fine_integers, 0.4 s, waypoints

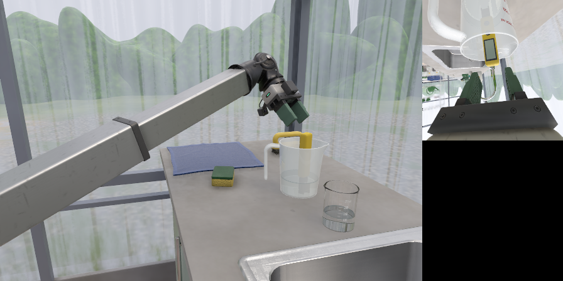R 968 -429 1122, -23 -67 -71, 95 -32 0, 46. Camera 152 -662 1288, 82 51 -27, 53 -85 -2
96817,-42919,112158,20771,14899,-8532,4629

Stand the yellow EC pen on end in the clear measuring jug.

98470,-38226,117492,20770,14899,-8543,8798
